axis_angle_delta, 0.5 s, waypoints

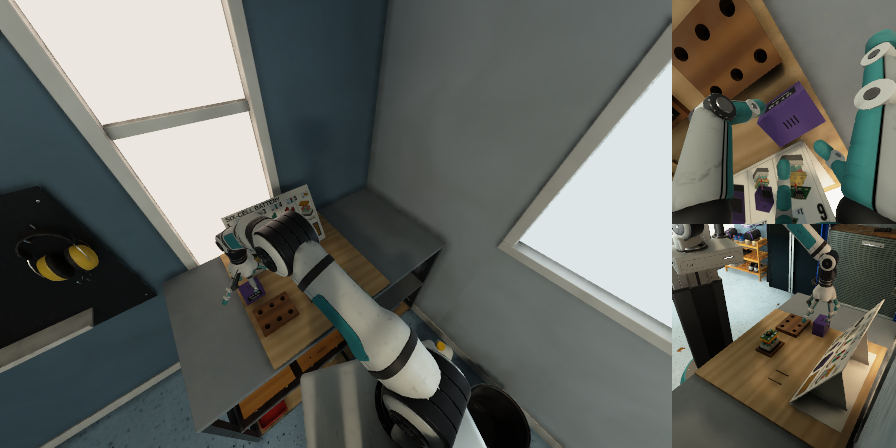R 589 389 922, 0 -1 -100, 90 43 0, 80, tips 0 -48 146, 112 -36 130, 28 39 147, -28 38 147, -113 -37 129. Base. Camera 23 171 1739, 69 -17 -70, -23 -97 0

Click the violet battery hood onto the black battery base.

position: 0.1 1.2 -0.6; rotation: 0.87 -0.48 -0.16 0.4; gripper: 8.0; thumb: 0.0 0.0 0.0; index: 0.0 0.0 0.0; middle: 0.0 0.0 0.0; ring: 0.0 0.0 0.0; little: 0.0 0.0 0.0
base: 0.0 0.0 0.0
